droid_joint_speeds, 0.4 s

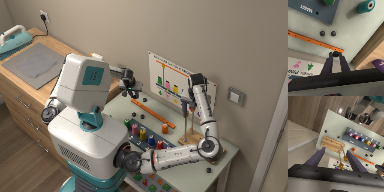R joints 125 58 -99 99 109 -103 34, 442 -310 327, 8 1 -100, -14 99 0, 90. L joints 110 23 -126 89 89 -61 88, 584 166 111, 33 13 -94, -38 93 -1, 25. Torso joints 363. Base. Camera -547 -761 1554, 57 43 -70, 56 -83 -6

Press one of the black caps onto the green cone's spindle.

[0.00, 0.00, 0.00, 0.00, 0.00, 0.00, 0.00, 0.30, 0.27, 0.03, 0.06, 0.82, -0.12, -0.16, 0.73, 1.00, 0.000, 0.000, 0.000, 0.000]
